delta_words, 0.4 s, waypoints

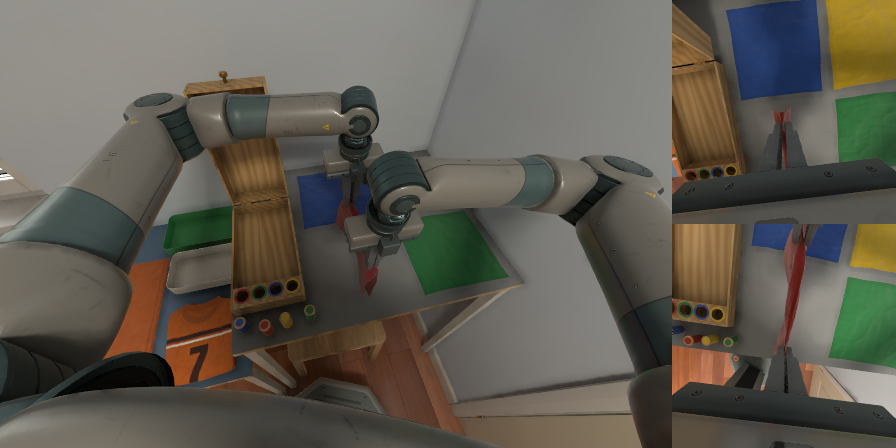R 80 500 280, -1 100 9, 97 -1 23, 2. L 36 499 467, -1 100 8, 97 0 22, 8. Base. Head 10 52. Camera 676, 0 79 61, 100 0 0

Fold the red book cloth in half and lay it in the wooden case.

R right 0 tipaway 0 close 1 L right 0 close 1 B500500500 E499500
